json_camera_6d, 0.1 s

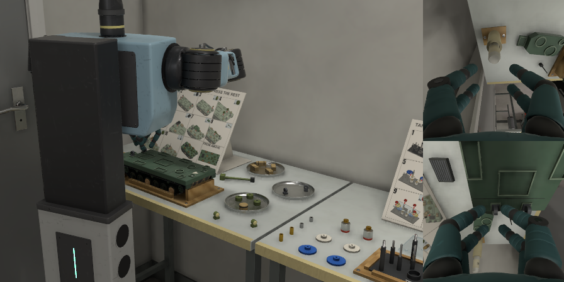R -233 8 1831, -20 88 44, -65 21 -73, 22, tips 18 -19 131, 19 19 131, -19 16 131, -19 -16 131. L -386 -98 2002, -19 97 13, 68 22 -70, 48, tips 19 32 131, 19 -32 131, -19 -32 131, -19 31 131. Base. Camera 1449, 0 -95 -30
{"right": {"position": [-0.233, 0.008, 1.831], "rotation": [0.733, 0.431, -0.527, -0.650, 0.214, -0.730], "gripper": 0.022, "thumb": [0.018, -0.019, 0.131], "index": [0.019, 0.019, 0.131], "middle": [-0.019, 0.016, 0.131], "ring": [-0.019, -0.016, 0.131]}, "left": {"position": [-0.386, -0.098, 2.002], "rotation": [0.705, 0.044, 0.708, 0.684, 0.222, -0.695], "gripper": 0.048, "thumb": [0.019, 0.032, 0.131], "index": [0.019, -0.032, 0.131], "middle": [-0.019, -0.032, 0.131], "ring": [-0.019, 0.031, 0.131]}, "base": [0.000, 0.000, 0.000]}

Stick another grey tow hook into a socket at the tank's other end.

{"right": {"position": [-0.179, 0.001, 1.810], "rotation": [0.770, 0.420, -0.480, -0.602, 0.231, -0.764], "gripper": 0.033, "thumb": [0.018, -0.023, 0.131], "index": [0.019, 0.025, 0.131], "middle": [-0.019, 0.023, 0.131], "ring": [-0.019, -0.023, 0.131]}, "left": {"position": [-0.386, -0.098, 2.001], "rotation": [0.705, 0.044, 0.708, 0.684, 0.223, -0.695], "gripper": 0.048, "thumb": [0.019, 0.032, 0.131], "index": [0.019, -0.032, 0.132], "middle": [-0.019, -0.032, 0.131], "ring": [-0.019, 0.031, 0.131]}, "base": [0.000, 0.000, 0.000]}
